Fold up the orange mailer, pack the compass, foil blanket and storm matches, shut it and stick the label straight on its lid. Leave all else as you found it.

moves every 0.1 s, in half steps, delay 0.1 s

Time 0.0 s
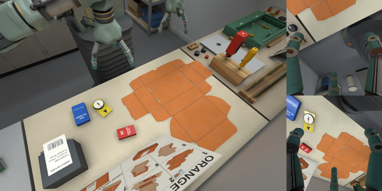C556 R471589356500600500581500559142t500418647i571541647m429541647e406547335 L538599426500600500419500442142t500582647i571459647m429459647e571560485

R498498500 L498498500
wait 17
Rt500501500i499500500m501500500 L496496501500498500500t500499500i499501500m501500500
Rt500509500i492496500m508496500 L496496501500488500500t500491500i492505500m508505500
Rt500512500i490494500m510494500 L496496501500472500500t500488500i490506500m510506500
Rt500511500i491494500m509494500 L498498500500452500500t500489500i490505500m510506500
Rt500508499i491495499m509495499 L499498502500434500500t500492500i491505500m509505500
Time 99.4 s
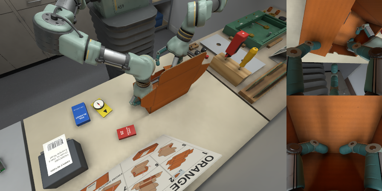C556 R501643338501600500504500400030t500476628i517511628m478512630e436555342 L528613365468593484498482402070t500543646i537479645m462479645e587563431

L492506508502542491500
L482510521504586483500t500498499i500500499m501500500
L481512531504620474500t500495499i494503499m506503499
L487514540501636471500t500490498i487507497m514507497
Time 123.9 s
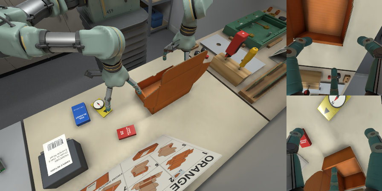C556 R476613331500600500546500589142t500418647i571541647m429541647e405548332 L544611376500600500403500525110t500565646i554469646m446469647e581537435

L529486526500410500500t500493500i490506500m510506500
R497498503500502500500t500504500i496498500m504498500 L529488528500410500500t500492500i490506500m510506500
R482500502500514500500t500505500i496497500m505497500 L529488528500410500500t500491500i490506500m510506500
R460502503500532500500t500508500i493495500m507496500 L527486529500410500500t500491500i493504500m507504500
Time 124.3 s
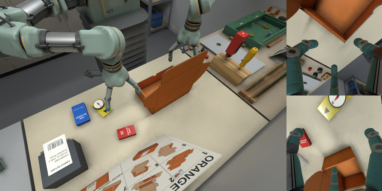C556 R476613331500600500546500589142t500420647i568540647m431540647e405549332 L549609381500600500405500468083t500555647i540477647m460477647e585538441

R429504502500554500500t500511500i490494500m509495499 L527486527500410500500t500491500i490506500m510505500
R404508504500574500500t500510500i490494500m509495500 L527486527500410500500t500489500i493504500m507504500
R390510503500586500500t500508500i490495500m509495500 L527486527500410500500t500488500i489506500m511506500
R385510502500590500500t500505500i490494500m510494500 L527486529502410500500t500488500i489506500m511506500
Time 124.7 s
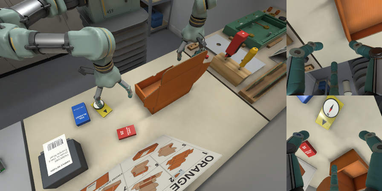C556 R467614331500600500567500575121t500431647i559534647m440535647e396551333 L553607384500600500428500431063t500545647i531482647m468482647e587538446

R402508502500578500500t500505500i490494500m509494500 L527486529502412500500t500488500i489506500m511506500
R422506502500562500500t500506500i490494500m509495500 L529488526500412500500t500488500i489506500m511506500
R453502503500538500500t500507500i490494500m509495500 L531488526500410498500t500488500i490506500m510506500
R476500504t500508500i490494500m510495500 L531488526500412498500t500488500
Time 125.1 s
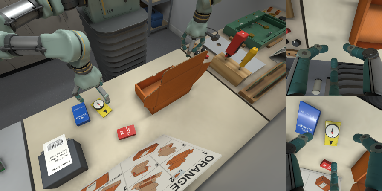C556 R449616331501600500594499535097t500439647i546526647m452528647e378555339 L558605389500600500477500403031t500528647i518489647m482489647e590540453

Rt500508500i496498500m510494500 L524488523500424500500t500488500i495503500m505503500
Rt500509500i496498500m504498500 L519490520500440500500t500490500i496502499m504502499
Rt500509500i497498500m504497500 L511494514500462500500t500493497i488507494m512507494
Rt500509500 Lt500497500i497502500m503502500
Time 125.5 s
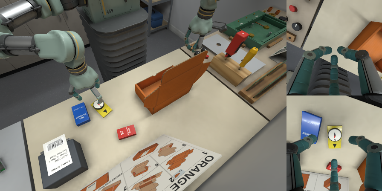C556 R447617331500600500595500530078t500450647i539523647m461523647e377555339 L563604392500600500518500402011t500514647i512493647m488493647e591541457

Rt500503499i494497499m507496499 Lt500494497i493504496m507504496
Rt500511498i483490496m517490496 Lt500486493i485508490m515508490
Rt500504499i496498499m504498499 Lt500499500i499501500m501501500
Rt500501501i504502501m495503501 Lt500500501i497501499m503501499
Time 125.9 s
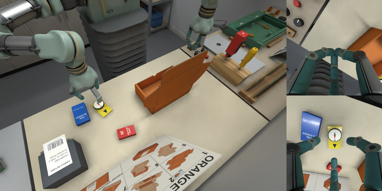C556 R447617331500600500595500530055t500459646i529517645m471516645e377555339 L563604392500600500523500403000t500508644i506497644m494497644e592541457

R500506502t500497501 Lt500504502i502498502m498498502
R500522502i506504501m494504501 Lt500501502i503498502m497498502
R499546502 Lt500501501
R499570502
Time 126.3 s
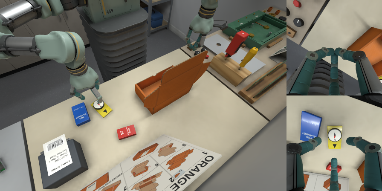C556 R447619331500600500595500530067t500458647i536521647m464521647e377557339 L563604392500600500523500403004t500511647i508496646m492495646e592541457

R499582502
R499580502
R499568502
R500552502e507518496
